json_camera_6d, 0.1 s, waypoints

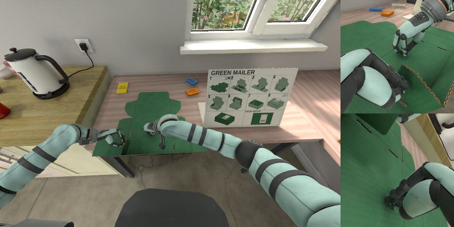R -102 104 653, -3 46 89, -92 -36 15, 0, tips 9 36 101, 19 35 103, 3 42 105. L -214 140 569, 61 73 31, -47 65 -60, 0, tips 8 -34 100, 18 -36 103, 3 -41 105. Base. Head 4 46. Camera 1406, 0 -63 -78
{"right": {"position": [-0.102, 0.104, 0.653], "rotation": [-0.387, 0.813, -0.436, -0.922, -0.357, 0.152], "gripper": 0.000, "thumb": [0.009, 0.036, 0.101], "index": [0.019, 0.035, 0.103], "middle": [0.003, 0.042, 0.105]}, "left": {"position": [-0.214, 0.140, 0.569], "rotation": [0.639, -0.217, -0.738, -0.474, 0.645, -0.599], "gripper": 0.000, "thumb": [0.008, -0.034, 0.100], "index": [0.018, -0.036, 0.103], "middle": [0.003, -0.041, 0.105]}, "base": [0.000, 0.000, 0.000], "head": [0.073, 0.807]}

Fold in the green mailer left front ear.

{"right": {"position": [-0.099, 0.107, 0.658], "rotation": [-0.401, 0.810, -0.429, -0.916, -0.369, 0.159], "gripper": 0.000, "thumb": [0.009, 0.036, 0.102], "index": [0.022, 0.042, 0.106], "middle": [0.003, 0.041, 0.105]}, "left": {"position": [-0.191, 0.147, 0.570], "rotation": [0.613, -0.059, -0.788, -0.635, 0.556, -0.536], "gripper": 0.000, "thumb": [0.009, -0.035, 0.100], "index": [0.018, -0.039, 0.105], "middle": [0.004, -0.041, 0.105]}, "base": [0.000, 0.000, 0.000], "head": [0.073, 0.807]}
